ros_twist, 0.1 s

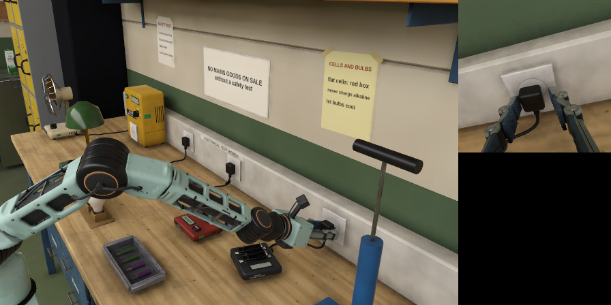R 793 -289 91, 91 5 -40, 6 -100 0, 49. Camera 51 -917 697, 52 77 -37, 83 -56 0

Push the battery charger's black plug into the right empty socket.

twist: {linear: {x: -0.005, y: -0.003, z: -0.011}, angular: {x: 0.00, y: 0.01, z: -0.08}}
gripper: {position: 0.049}
